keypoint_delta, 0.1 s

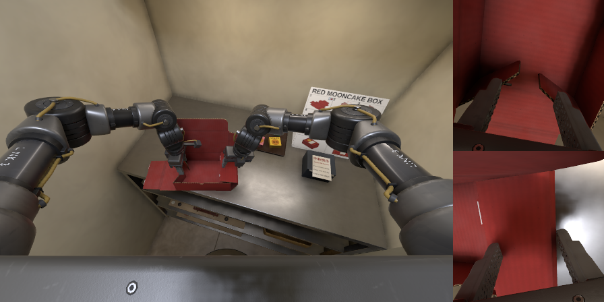R 21 655 398, -26 96 9, 96 24 14, 62. L -194 663 399, 0 100 1, -3 1 -100, 59. Base. Head 0 54. Camera 1593, 0 81 58, 100 0 0

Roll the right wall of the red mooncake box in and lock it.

R500506507492493492480500494 L495514504501499494500501503 B500500499 E501499
